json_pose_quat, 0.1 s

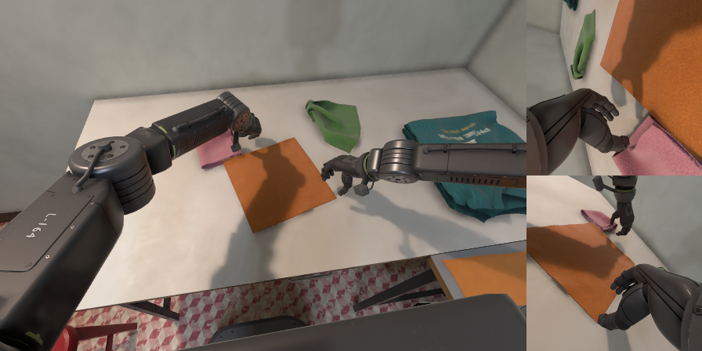R 446 -249 863, -4 7 -100, 91 42 -1, 44, tips 13 11 105, 18 68 105, 4 68 105, -11 68 102, -23 70 92. L 674 -32 845, 41 36 -84, -30 92 26, 36, tips 13 -15 105, 18 -63 105, 3 -63 105, -10 -64 102, -23 -65 91. Base. Head -9 54. Camera 126 -13 1397, 57 -9 -81, -15 -99 0
{"right": {"position": [0.446, -0.249, 0.863], "rotation": [0.038, -0.539, -0.841, -0.020], "gripper": 0.044, "thumb": [0.013, 0.011, 0.105], "index": [0.018, 0.068, 0.105], "middle": [0.004, 0.068, 0.105], "ring": [-0.011, 0.068, 0.102], "little": [-0.023, 0.070, 0.092]}, "left": {"position": [0.674, -0.032, 0.845], "rotation": [0.236, -0.115, 0.951, 0.163], "gripper": 0.036, "thumb": [0.013, -0.015, 0.105], "index": [0.018, -0.063, 0.105], "middle": [0.003, -0.063, 0.105], "ring": [-0.010, -0.064, 0.102], "little": [-0.023, -0.065, 0.091]}, "base": [0.000, 0.000, 0.000], "head": [-0.151, 0.948]}

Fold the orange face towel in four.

{"left": {"position": [0.667, -0.043, 0.861], "rotation": [0.222, -0.149, 0.955, 0.131], "gripper": 0.035, "middle": [0.003, -0.064, 0.105], "ring": [-0.010, -0.063, 0.102], "little": [-0.023, -0.065, 0.092]}}
